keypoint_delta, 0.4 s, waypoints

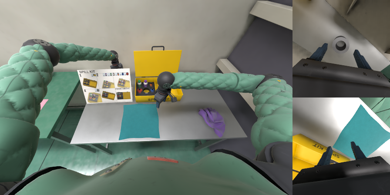R 100 551 375, 0 100 0, -67 0 -74, 60. L -280 668 798, 7 99 -13, -88 0 -48, 84. Base. Head -5 52. Camera 752, 0 79 61, 100 0 0

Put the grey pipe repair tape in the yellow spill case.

R500500500 L502541497500500501500500501 B500500500
